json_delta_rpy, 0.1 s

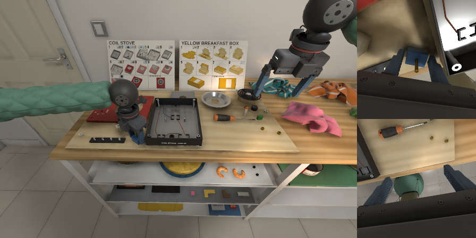R 536 -298 251, 14 0 -99, 0 -100 0, 110. L 531 178 34, 0 0 -100, -58 -82 0, 51. Base. Camera 145 0 476, 75 1 -66, 2 -100 0

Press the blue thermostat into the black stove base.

{"left": {"position": {"x": -0.1, "y": 0.5, "z": -0.4}, "rotation": {"roll": 0.2, "pitch": 0.0, "yaw": -0.2}, "grip": 0.10}}
